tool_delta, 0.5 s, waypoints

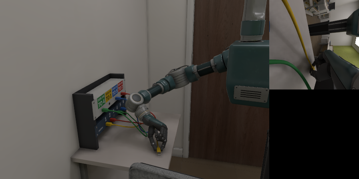R 76 487 741, -6 76 -65, 100 0 -10, 1, tips 15 35 124, 16 60 125, 6 44 69, -9 41 61, -21 40 55. Base. Camera 503, -1 30 95, 100 4 0

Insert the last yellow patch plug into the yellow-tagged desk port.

R468491446512499513499t503526489i505474488m500500495r500501496l500501497 B500500500
